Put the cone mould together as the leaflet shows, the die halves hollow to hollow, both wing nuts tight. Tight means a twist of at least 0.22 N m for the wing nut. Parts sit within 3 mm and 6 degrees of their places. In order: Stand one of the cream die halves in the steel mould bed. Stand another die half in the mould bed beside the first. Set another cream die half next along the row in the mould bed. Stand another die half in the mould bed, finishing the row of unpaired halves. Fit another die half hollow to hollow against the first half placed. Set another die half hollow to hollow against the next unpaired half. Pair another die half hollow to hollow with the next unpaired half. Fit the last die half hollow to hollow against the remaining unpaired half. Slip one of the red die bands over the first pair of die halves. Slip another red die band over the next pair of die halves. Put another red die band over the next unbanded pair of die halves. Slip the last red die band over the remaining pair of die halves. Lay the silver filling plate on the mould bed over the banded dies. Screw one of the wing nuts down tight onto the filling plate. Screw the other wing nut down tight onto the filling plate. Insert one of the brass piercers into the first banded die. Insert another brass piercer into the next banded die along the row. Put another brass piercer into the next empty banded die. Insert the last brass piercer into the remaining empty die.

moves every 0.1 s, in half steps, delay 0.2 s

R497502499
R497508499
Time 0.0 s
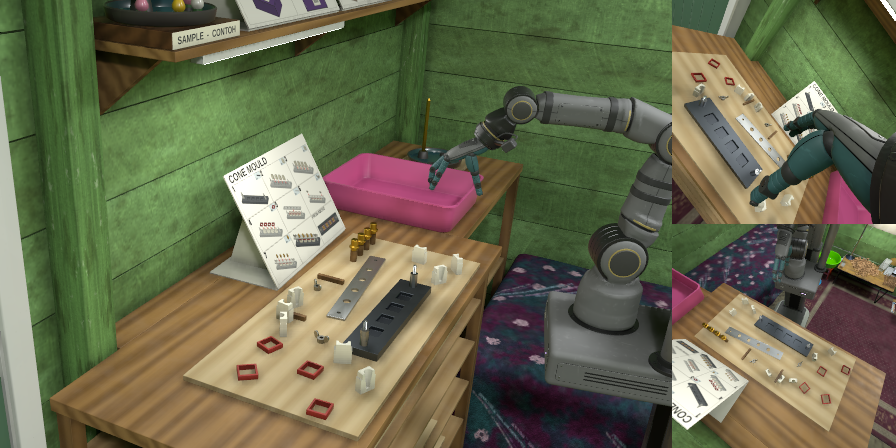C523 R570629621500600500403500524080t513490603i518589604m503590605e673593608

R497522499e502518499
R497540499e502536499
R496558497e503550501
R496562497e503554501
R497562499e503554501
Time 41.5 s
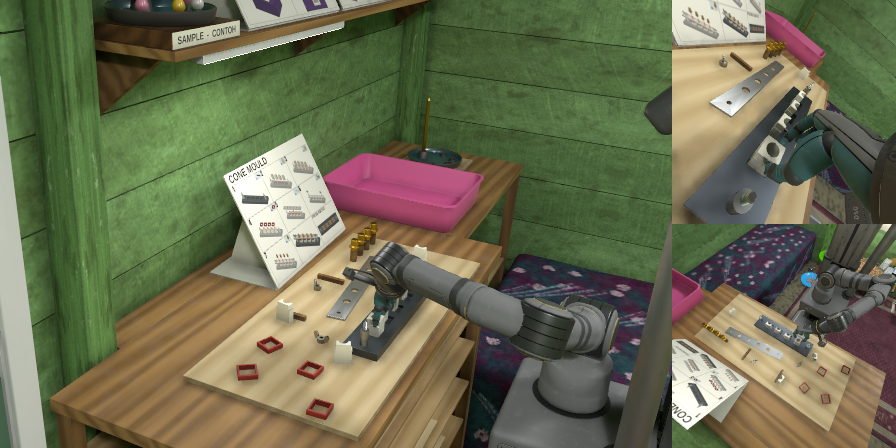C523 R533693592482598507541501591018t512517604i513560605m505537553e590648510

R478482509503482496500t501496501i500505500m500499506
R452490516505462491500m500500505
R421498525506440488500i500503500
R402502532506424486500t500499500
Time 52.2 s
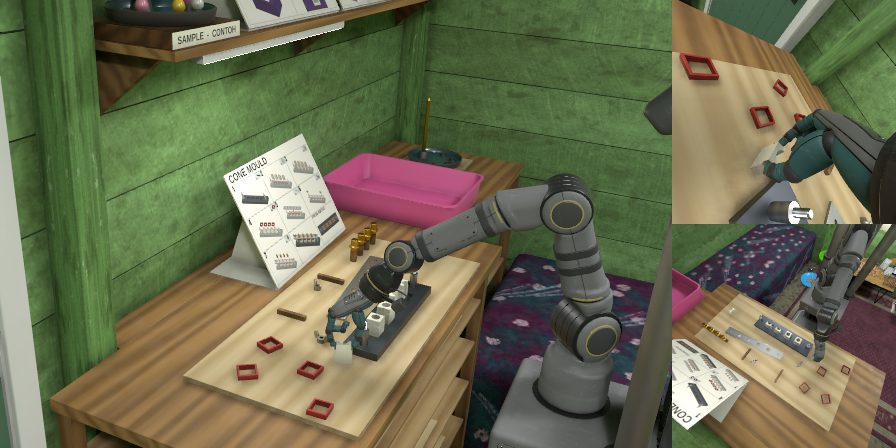C523 R514695570500600500400500500017t513518605i513559606m505537562e607611556

Rt500506498i501493498m500500499
Rt501510497i502489497m500500497
Rt501512497
R498498501i501489497m500500497
R498470501m500500497
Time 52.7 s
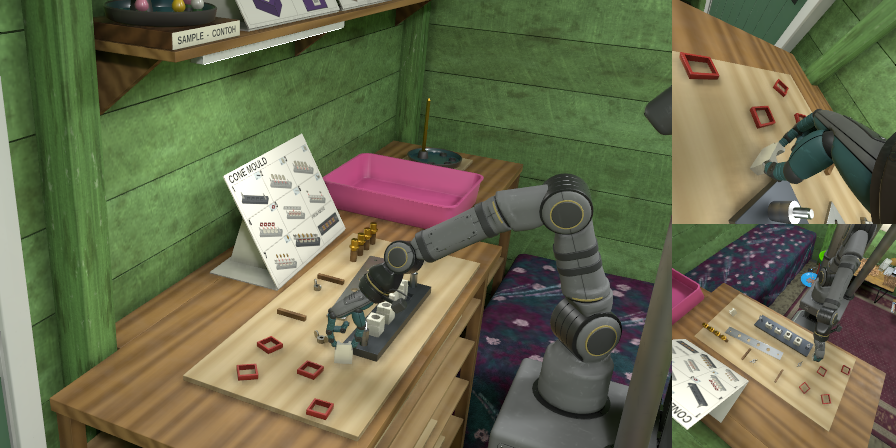C523 R514695570500600500400500500015t513519604i513557605m506537560e607611556

R501438502
R507402510500494500500m500500497
R516386523499486498500
R538404555499466498500
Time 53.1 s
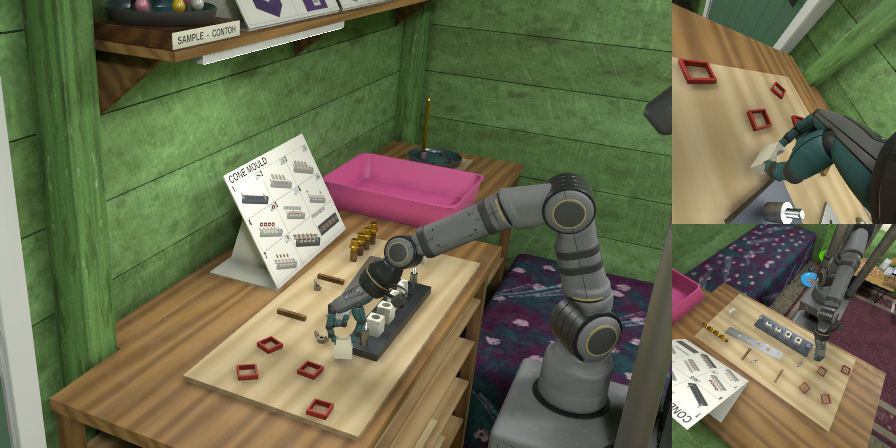C523 R514691570500600500400500500015t513520604i513557605m506537557e609610556

R559436585499444498500m500500498
R575468608500428500500
R579486617499420503500
R581498621499418503500m500501498
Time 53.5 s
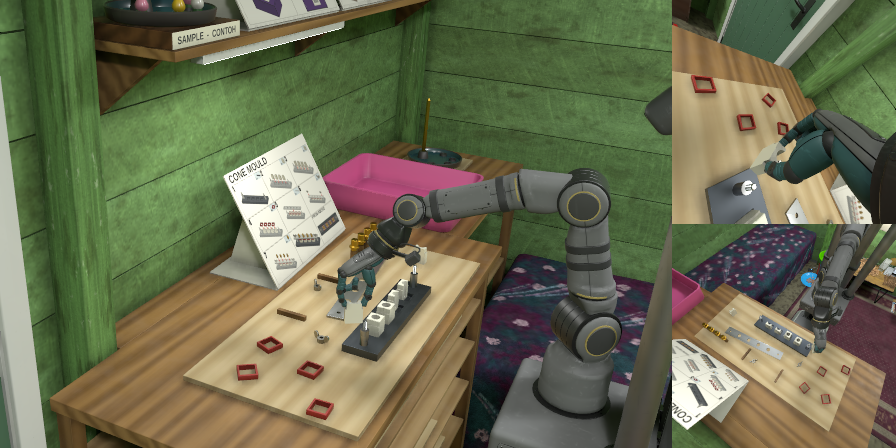C523 R521673580501600500402501478015t513520604i513557605m506537555e616609561

R581504621498416501500e421526534
R583506622498418501500e410538548
R582516618500420500500
R569548602500432500500
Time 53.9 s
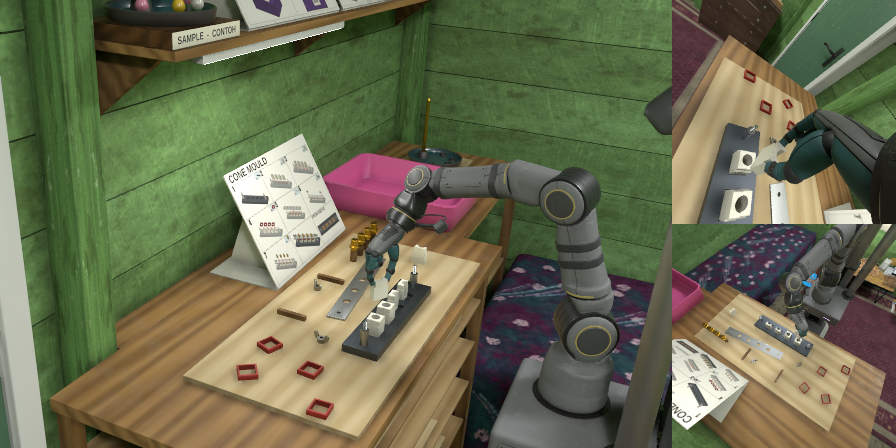C523 R535672600500600500424500435015t513520604i513557605m506538553e605612566

R553582577499448498500
R531596545499468498500
R517588521
R505560506500496500500
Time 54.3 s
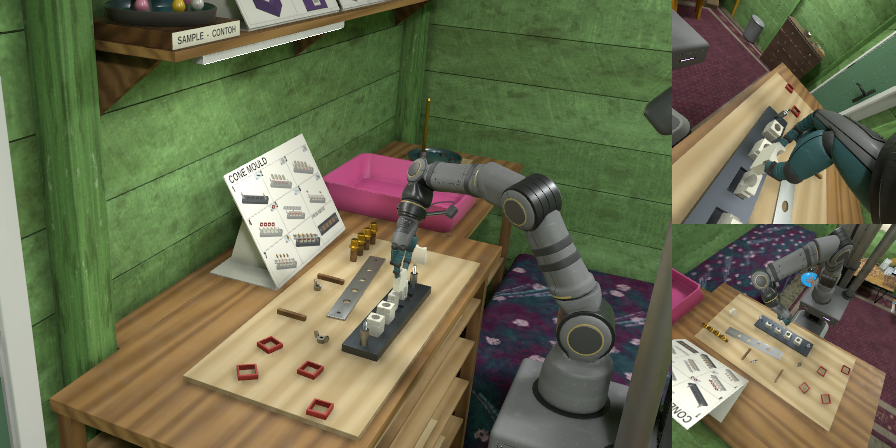C523 R546680617500600500454500411015t513520604i513557605m506538552e594620576

hold
hold
hold
hold
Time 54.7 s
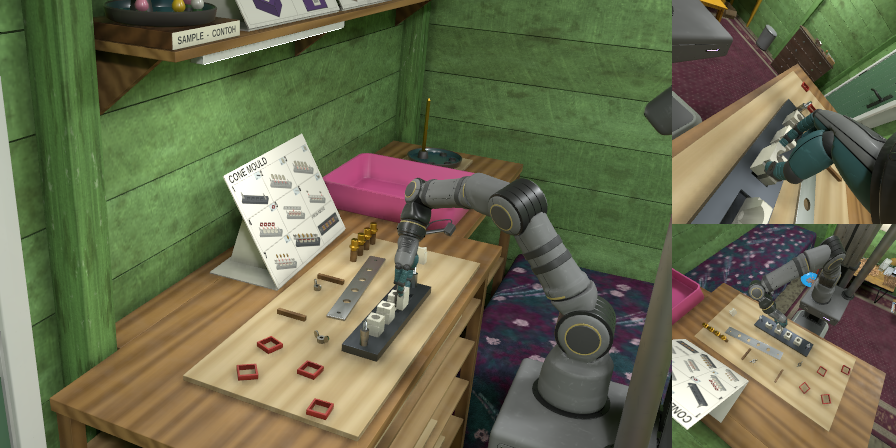C523 R547690618500600500458499409015t513520604i513557605m506538552e592622578

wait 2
R498502501
R492504502
R488506503
R487506504500498500500
R491506504
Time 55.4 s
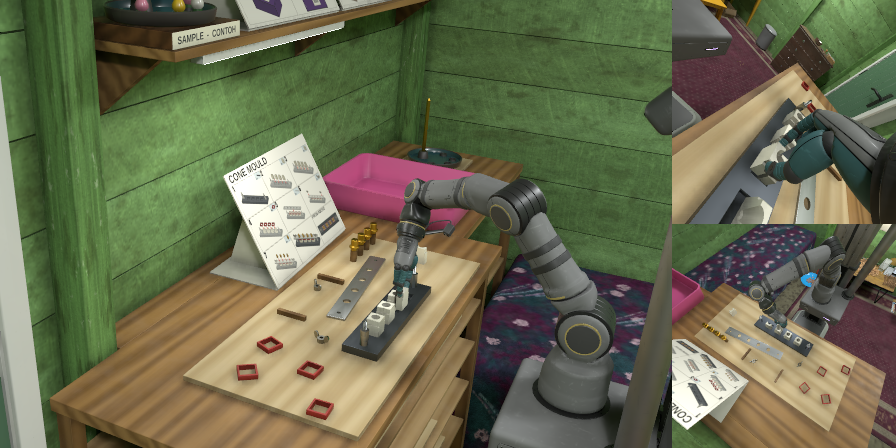C523 R547690618500600500457500410015t513520604i513557605m506538552e592622578

R495508503
R498510501
R500512500
R500514500
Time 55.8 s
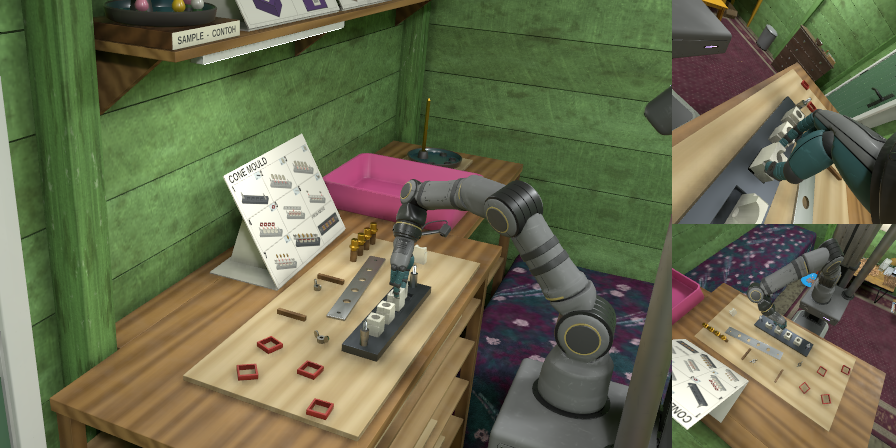C523 R545691619500600500458500409015t513520604i513557605m506538552e591624579

R500516500
R500516500
hold
Rt500511498
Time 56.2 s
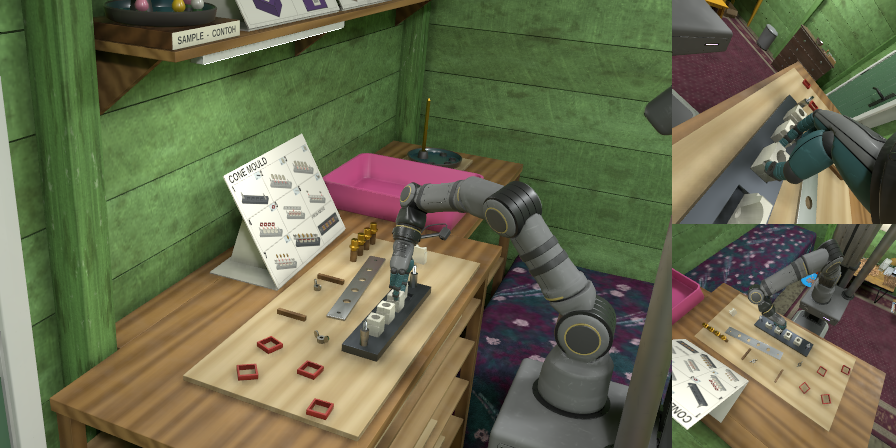C523 R545693619500600500458500409015t513520604i513557605m506538552e590624579

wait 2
Rt500507499i501493499
R501502502t500501500i500499500
Rt500499500i500501500
Rt500499500i500501500
R498500501t500498500i500502500
R498496501t500497500i500502500
R500488500t500495500i500506500m500499503
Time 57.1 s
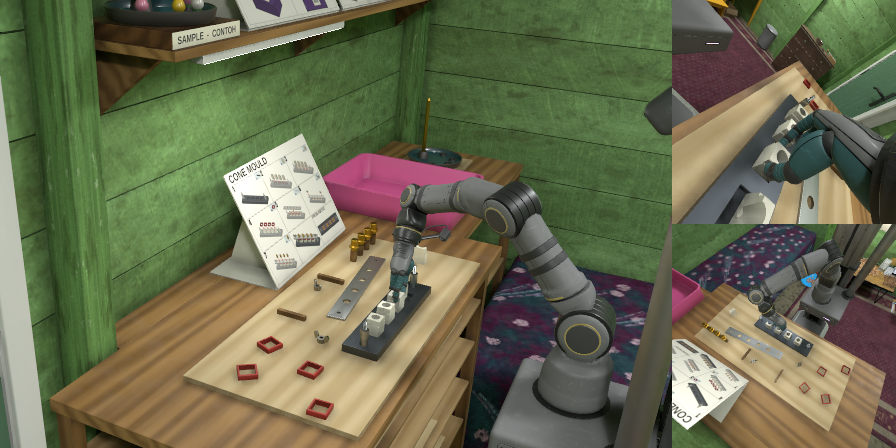C523 R545693619500600500458500409018t513518604i512559605m506538552e590624579

R501476502500502500500t500499500i500503500m500500505
R503456512500508500500t500495500i500507500m500500505
R508444530500520500500m500500505
R517452563500544500500m500500504e511498514
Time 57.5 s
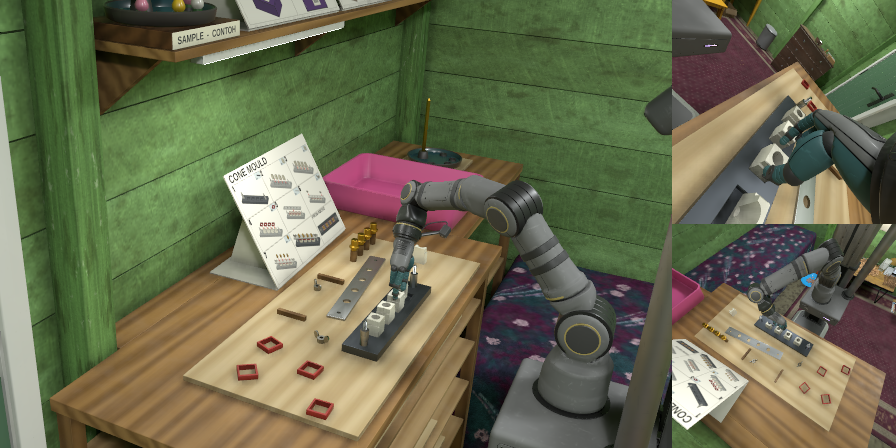C523 R545690619500600500457500409023t512515604i512563605m506537556e591624579

R526472596500566500500m500499504e510506524
R532490618498582501500e508512534
R535498627500586500500
R535502627500588500500
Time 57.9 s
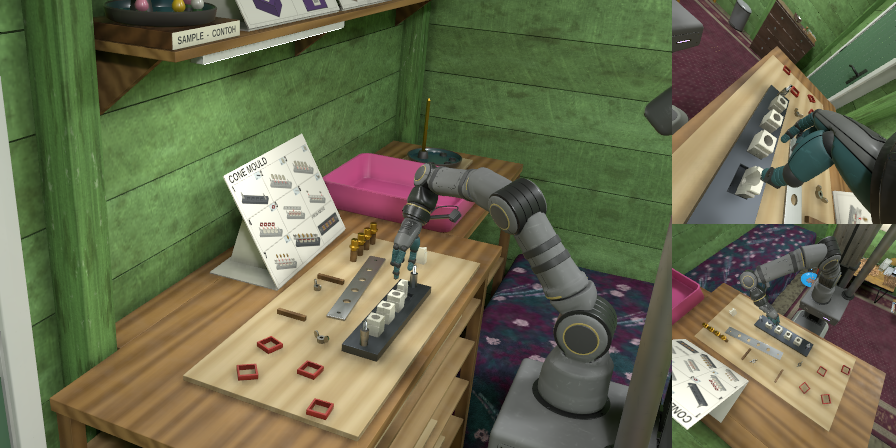C523 R548683631500600500434500425029t512511605i512568605m506537561e593623581

R536504629502588499500
R535504627500590500500
R536502629501590502500
R535502627503588501500
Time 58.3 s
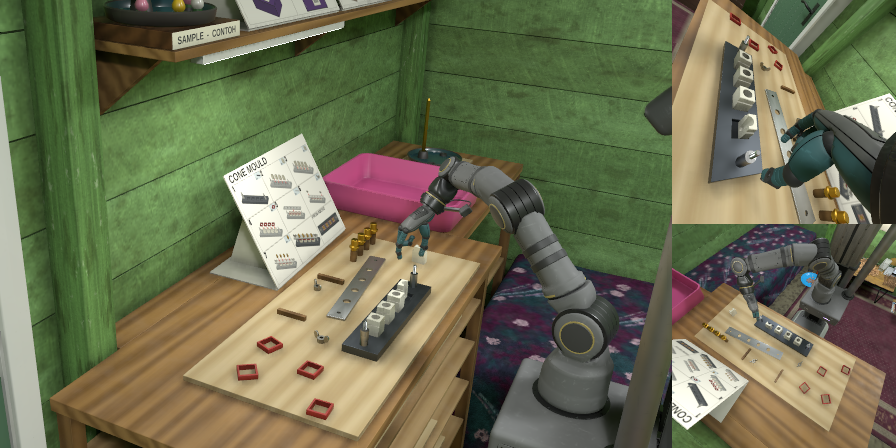C523 R555682656500600499403500474029t512511605i512568605m506536562e595627590

R535504627502588499500e495532536
R532510627502588499500
R531520620502584499500
R524536591503562501500
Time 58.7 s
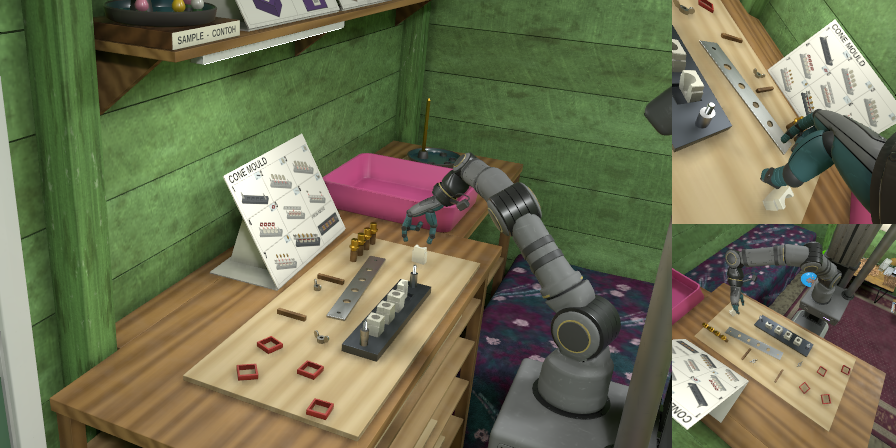C523 R561682675500600499402500520029t512511605i512568605m506536562e595630595

R514552557503540501500
R506544526
hold
hold
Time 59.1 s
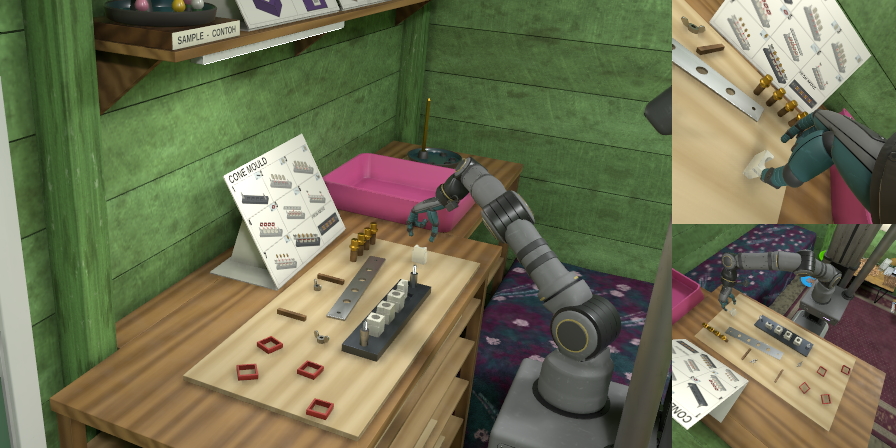C523 R565689690499600500416500554029t512511605i512568605m506536562e594637601

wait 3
R500504500
hold
hold
R500502500
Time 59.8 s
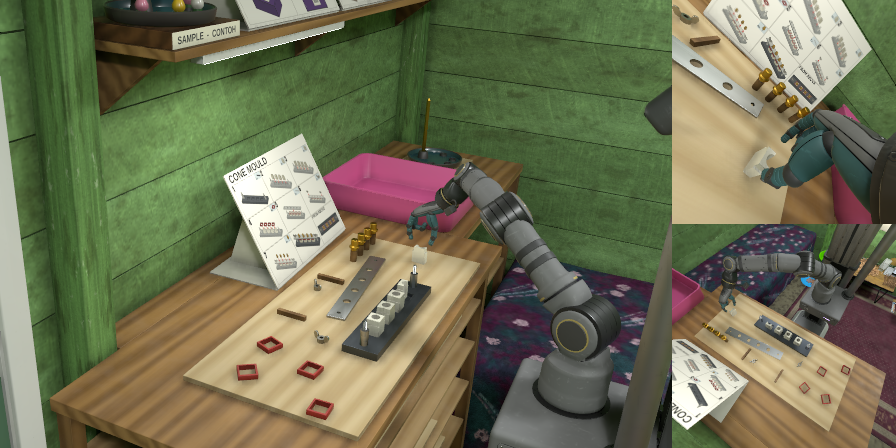C523 R565690690499600500416499554029t512511605i512568605m506536562e594637601

R500504500t500503500i500497500
R500518500499500498500t500506500i500495500
R502532499499498498500
R502534499t500505500i500494500
R502528499t500504500i500494500
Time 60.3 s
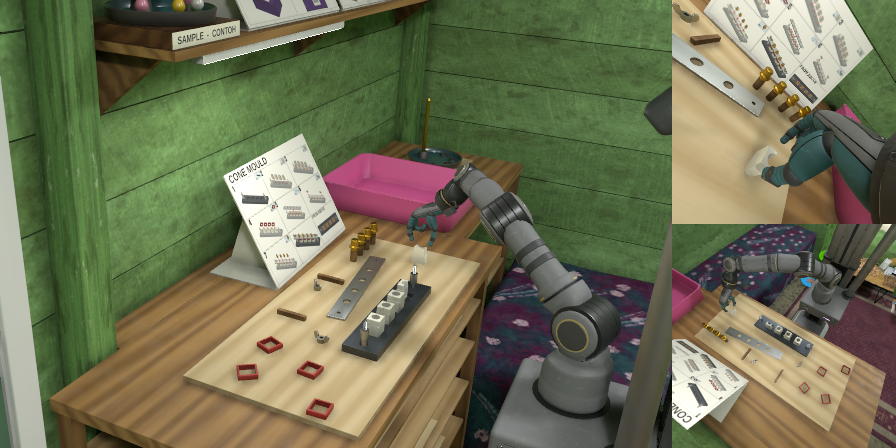C523 R565691690500600500416500554024t512514605i512565605m506536562e594638601

Rt500504500i500494500
Rt500504500i500494500
Rt500502500i500499500
Rt500503499i501495499
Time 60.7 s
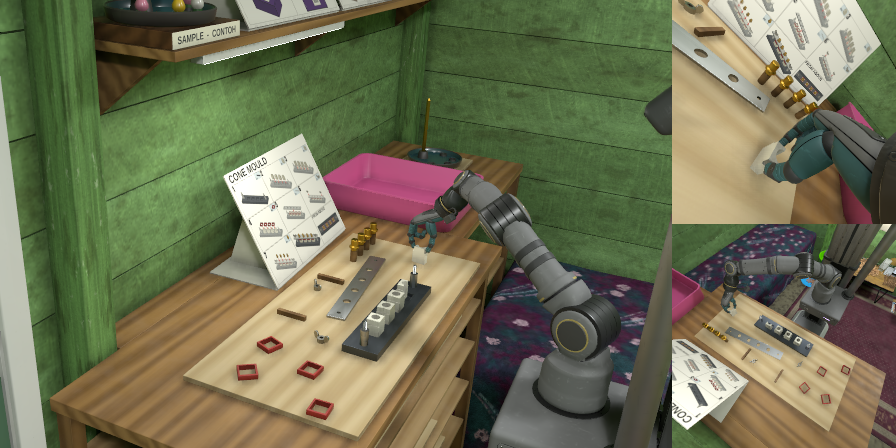C523 R565695690500600500416500554017t513518605i512559606m506536562e593639601

Rt501508498i502491498m500500498
Rt501511498i502488497m500500497
hold
R500498500t501511498i501488497m500500497
R500470500m500500497
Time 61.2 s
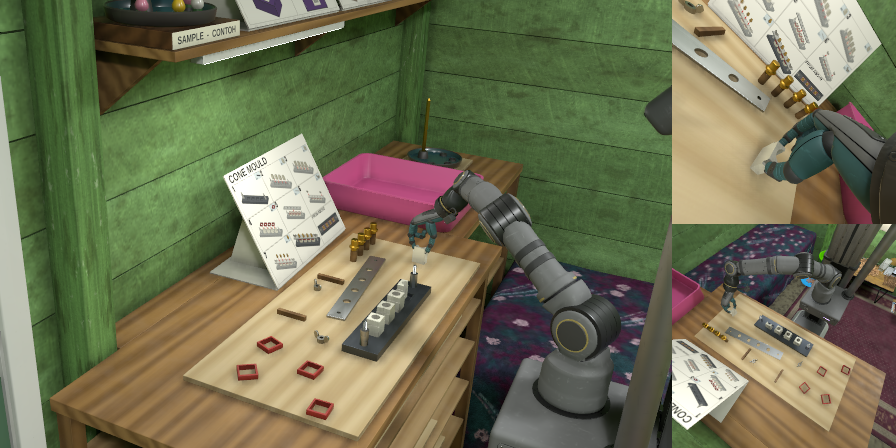C523 R565696690500600500416500554015t513519604i513557605m506537560e593639601

R499436498500498500500i501489497
R496400487500488500500e513480494
R494384470500474500500m500500497e516476492
R488408439500450500500
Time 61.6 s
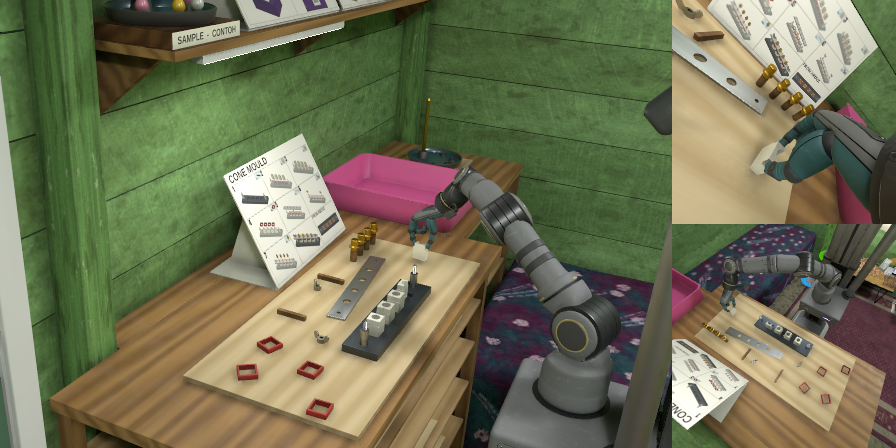C523 R565691690500600500415500553015t513519605i513557605m506537557e594637601

R484444412500428500500
R481480396498414501500
R480496390498408501500m500501499
R479502388498406501500
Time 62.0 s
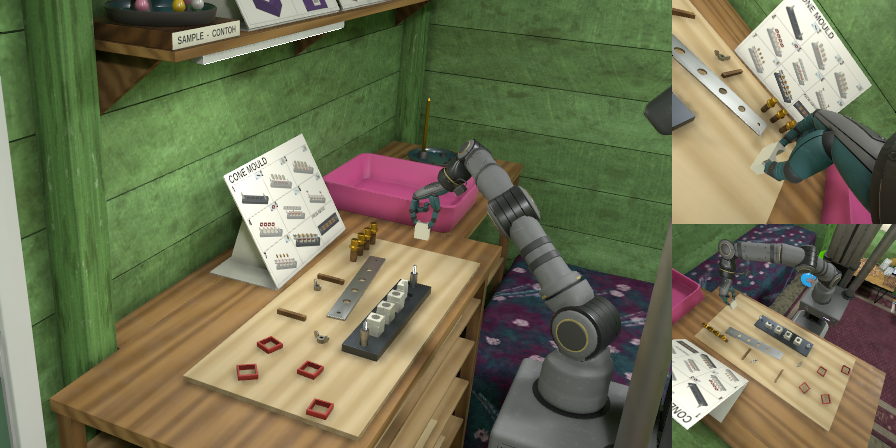C523 R563674679500600500403500524015t513519605i513557605m506537554e597631597

R478504386498406501500
R478504386498406501500
R478504386498406501500e483490475
R479504388498406501500
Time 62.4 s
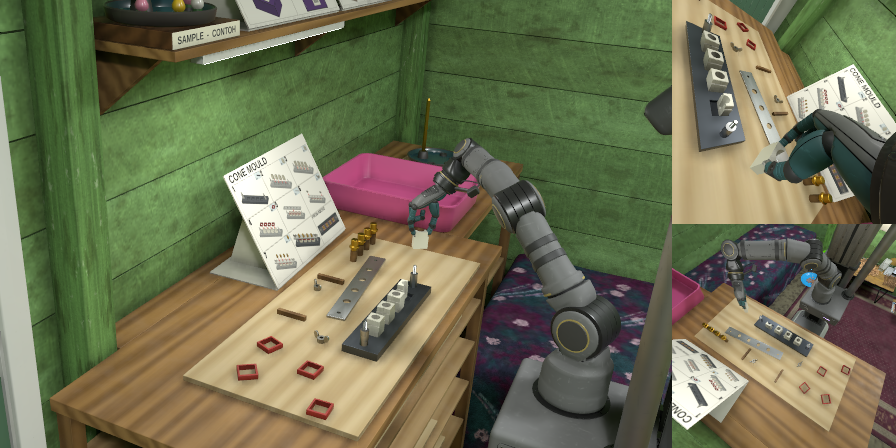C523 R560674662500600501403500477015t513519605i513557605m506538553e597628594

R480510390498406501500
R483538400499416498500
R483572415499430498500
R488590443499454498500
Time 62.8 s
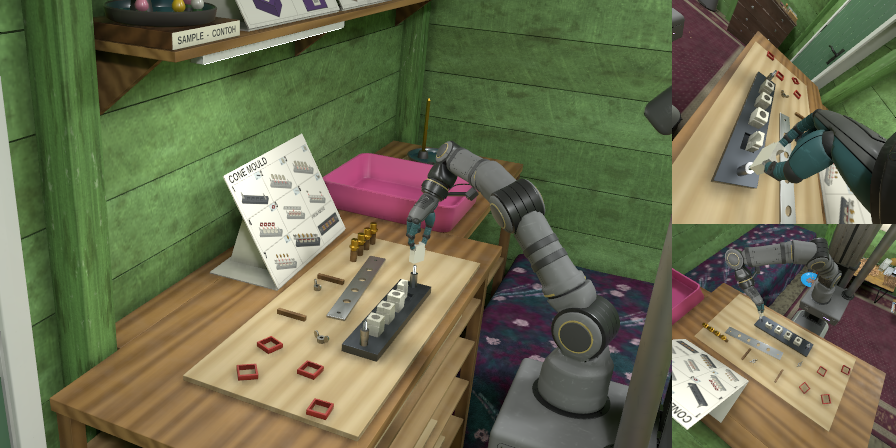C523 R556674643499600501430500429015t513519605i513557605m506538553e595626589

R495586471
R500558491498492501500
hold
hold
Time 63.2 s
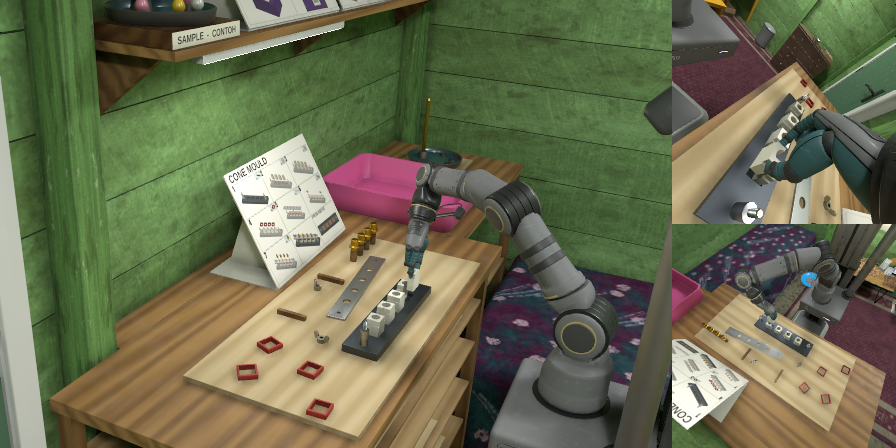C523 R554688632500600500456500410015t513519605i513557605m506538553e591627586

hold
R500504500
hold
hold
hold
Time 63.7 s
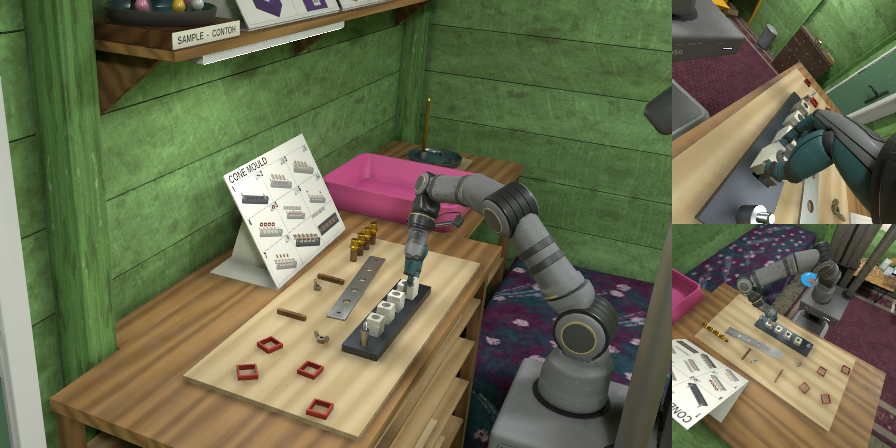C523 R554690632500600500457500410015t513519605i513557605m506538553e591627586

R498502501
R495502503502500499500
R491504504
R489504505
R487504506
R490504507
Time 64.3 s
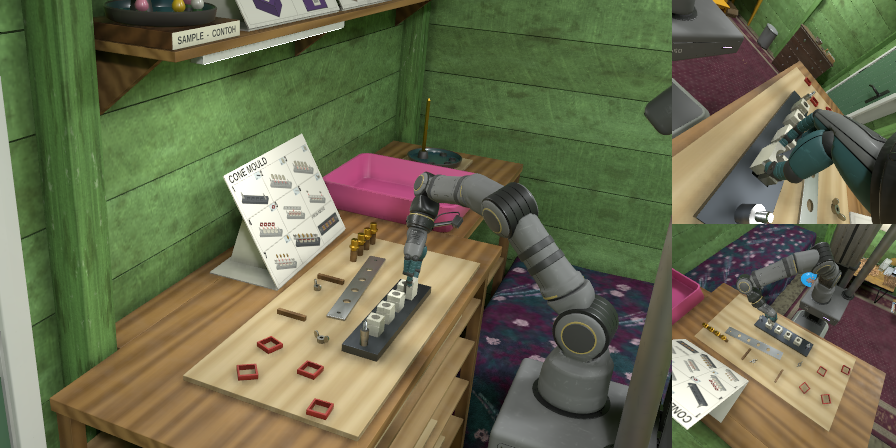C523 R553690632500600500457500410015t513519605i513557605m506538553e590628586

R494506505
R497508504e491508500
R500512500
R500516500
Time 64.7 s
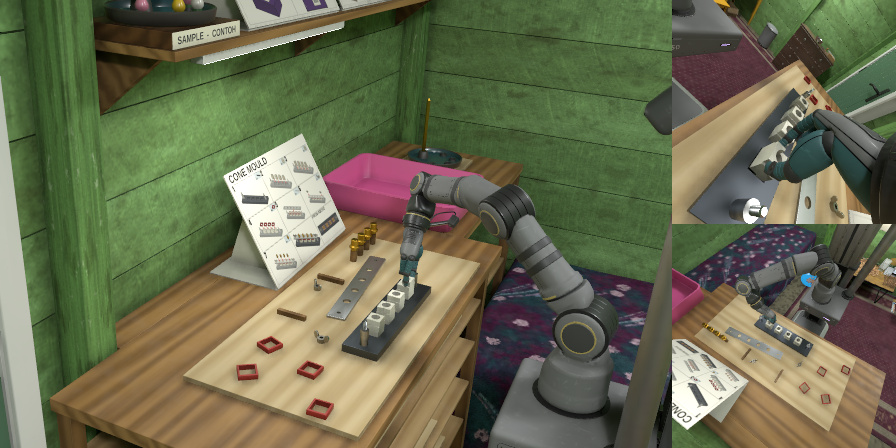C523 R551691633500600500457500410015t513519605i513557605m506538553e589629587

R500516500
R500516500
R500512500502500499500
hold
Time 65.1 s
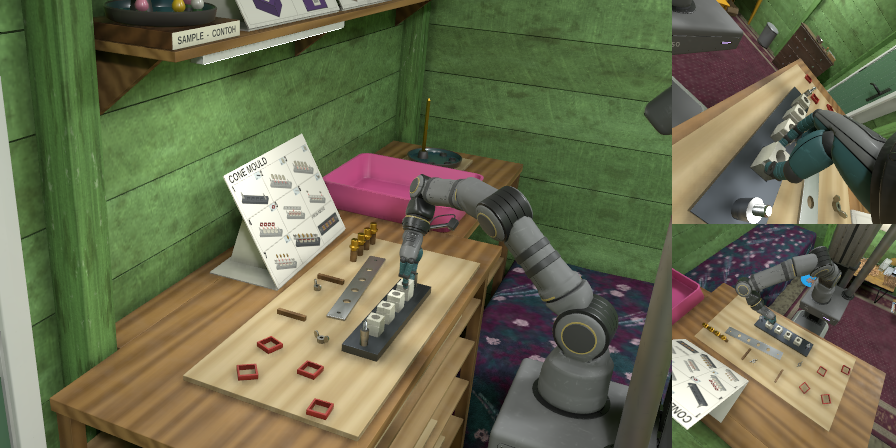C523 R551693633500600500457500410015t513519605i513557605m506538553e588630587

hold
hold
R500502500t500505499i500495499
Rt500499500i500501500
hold
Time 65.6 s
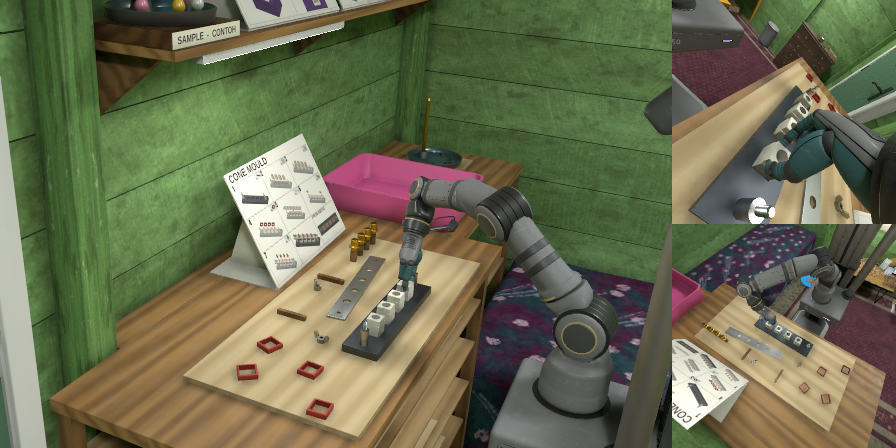C523 R551693633500600501457501410016t513519605i512557605m506538553e588630587

Rt500498500i500502500
R501500502t500498500i500502500
R501496502t500497500i500503500
R500486500t500496500i500505500m500499504
R500476500i500505500m500499506
R500458500t500498500m500499506
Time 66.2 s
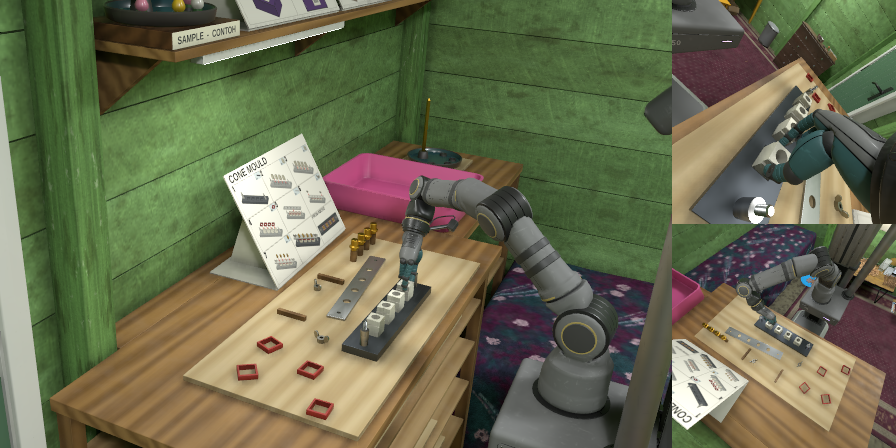C523 R552693633500600501457501410021t513516605i512561605m506538553e588630587

R500448500m500500505
R500458500
Rm499500503
hold
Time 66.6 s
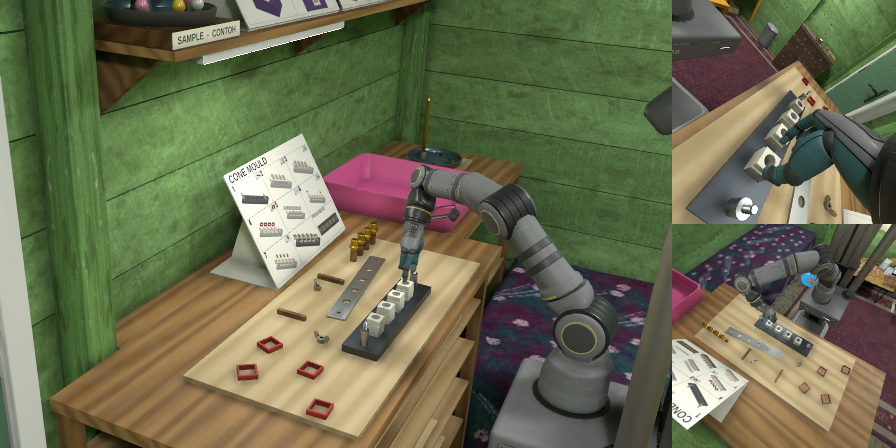C523 R551685633500600501457501410025t513513605i512565605m506536560e590628586

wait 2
R500502500i500501500
Rt500495501i501507501m500501508
Rt500486501i502515501m499512529
Rt500480499i503517500m499531540
Rt500481497i502517497m499549533
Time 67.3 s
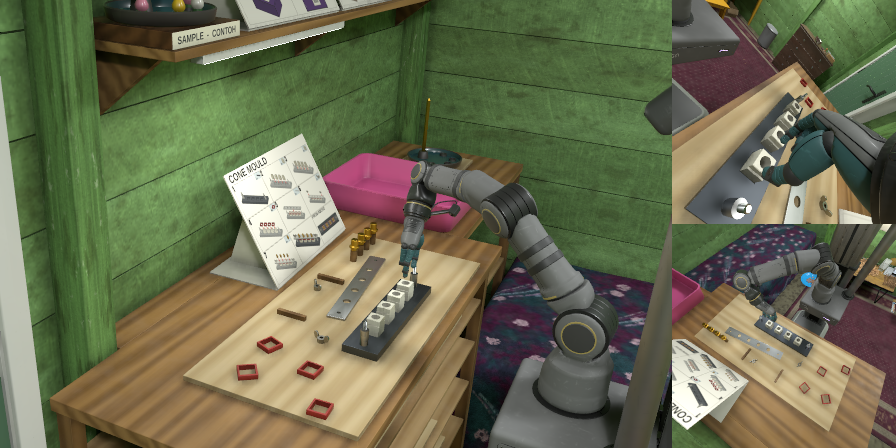C523 R552684633500600501457501410029t512511605i513569606m505536567e590627586

Rt500488498i504510498m500538516
Rm500524502
Rm500512500
Rm500507500
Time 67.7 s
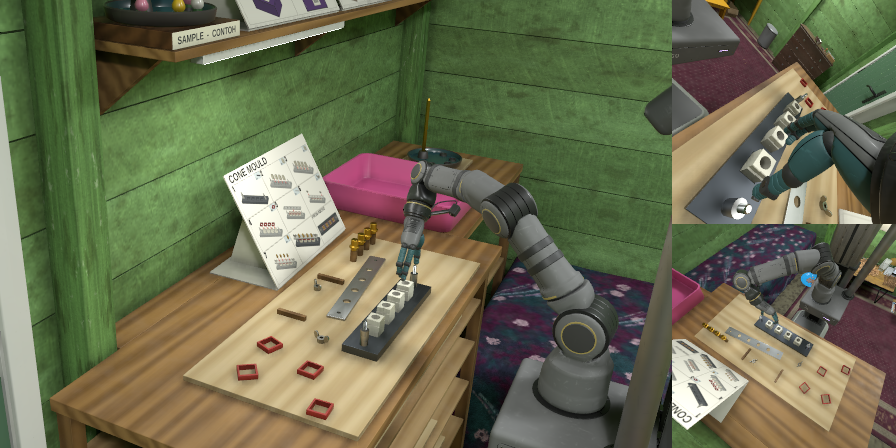C523 R552684633500600501457501410078t512491604i516587605m504578606e590627586

Rm500504500
hold
R485502487500504500500t500510501i500495501m500495499
R461502465500512500500t500515501i500489501m500489500
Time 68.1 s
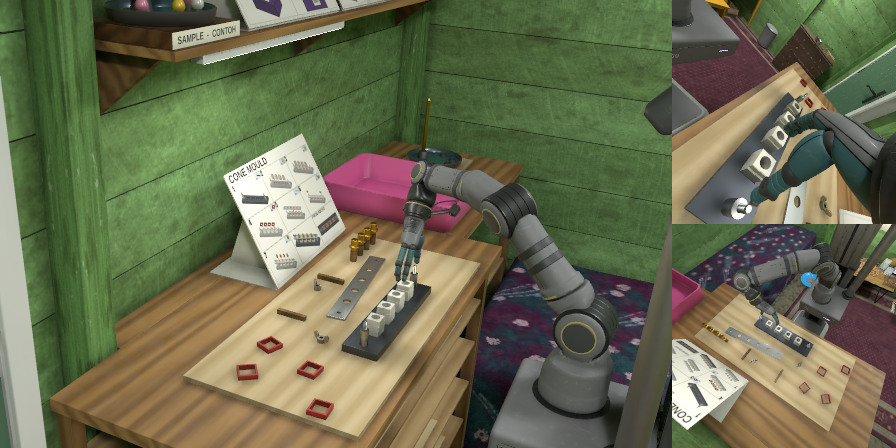C523 R552684633500600501457501410080t512490603i518589604m504589606e590627586

R432502437500520500500t500515501i500488501m500488500
R410502415498528501500t500505500i500489500m500488500
R394502400498534501500t500504500i500496500m500495500e493476435
R387502395498536501500i500496500m500495500e492480433
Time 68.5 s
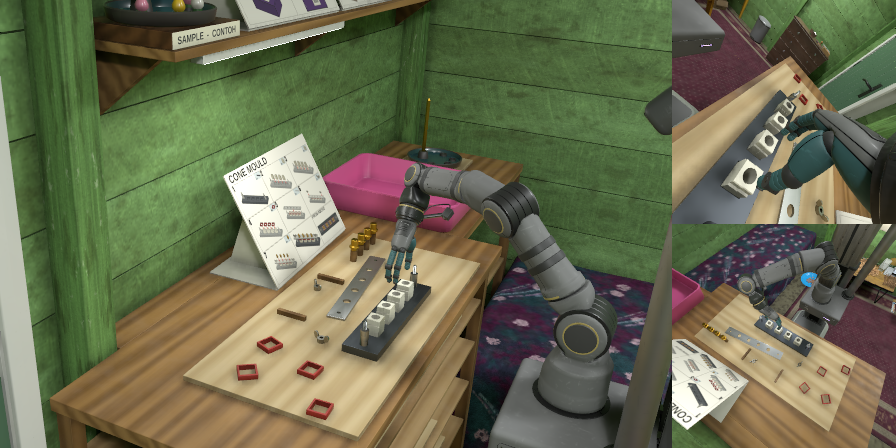C523 R544684626501600501450501413061t513504605i518577606m504578605e590626583

R386504393500536500500t500506500i500499500m499500500e493486435
R387502395501536502500t500501500m500498500e494490441
R387502395501536502500t500503500i500499500
R386502393499538503500t500499500
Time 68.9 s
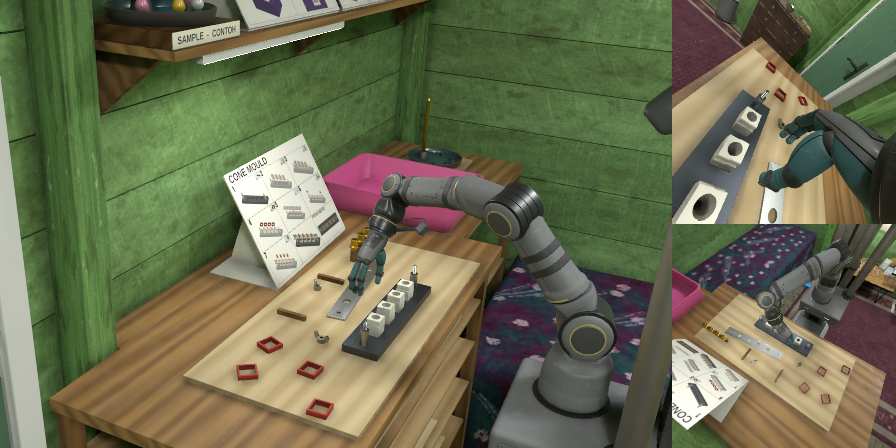C523 R522684606501600501431501428053t513508605i518573606m503573605e588622569

R386502393499538503500
R386502393499536503500
R386502393501536502500t500499500
R387502395500536500500e461538448
